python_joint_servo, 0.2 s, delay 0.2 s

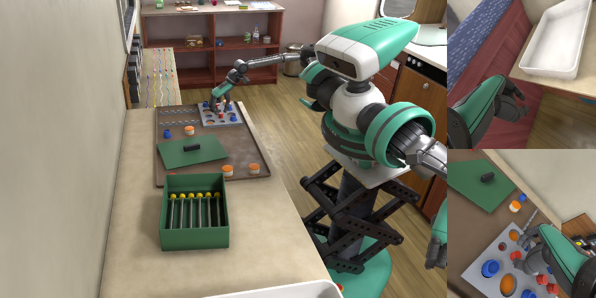R joints 96 121 -87 117 96 -48 -5, 383 -523 56, 0 0 -100, 100 0 0, 30, tips 15 24 124, 24 69 126, 6 69 125, -10 40 64, -22 40 57. L joints -30 57 90 126 68 -105 30, 308 549 204, 0 0 -100, -78 -63 0, 4, tips 15 -33 124, 16 -61 125, 6 -43 74, -10 -40 66, -21 -39 60. Torso joints 153. Base. Camera 870 850 779, -29 -79 -54, -94 34 0
right.servo_j([1.672, 2.119, -1.513, 2.047, 1.668, -0.830, -0.093])
right.gripper.move(0.030)
right.move_thumb(0.015, 0.024, 0.124)
right.move_index(0.024, 0.069, 0.126)
right.move_middle(0.006, 0.069, 0.125)
right.move_ring(-0.010, 0.040, 0.064)
right.move_little(-0.022, 0.040, 0.057)
left.servo_j([-0.527, 0.994, 1.570, 2.198, 1.183, -1.831, 0.520])
left.gripper.move(0.004)
left.move_thumb(0.015, -0.033, 0.124)
left.move_index(0.016, -0.061, 0.125)
left.move_middle(0.006, -0.043, 0.074)
left.move_ring(-0.010, -0.040, 0.066)
left.move_little(-0.021, -0.039, 0.060)
torso.move(0.153)
base.move(0.000, 0.000, 0.000)

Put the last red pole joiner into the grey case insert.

right.servo_j([1.613, 1.923, -1.377, 2.114, 1.484, -0.901, 0.253])
right.move_ring(-0.010, 0.040, 0.066)
right.move_little(-0.021, 0.040, 0.059)
